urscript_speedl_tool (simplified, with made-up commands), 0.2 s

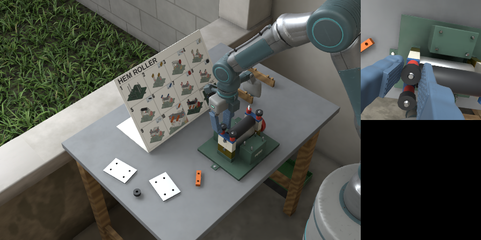R 120 1037 986, 0 100 1, 80 -1 60, 25. Base. Camera 1189, -2 72 70, 100 3 0

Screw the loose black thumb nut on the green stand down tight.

speedl(in_tool([0.000, 0.000, 0.000, 0.01, 0.00, -0.02]), a=5)
rq_move(255)
set_base([0.000, 0.000, 0.00])
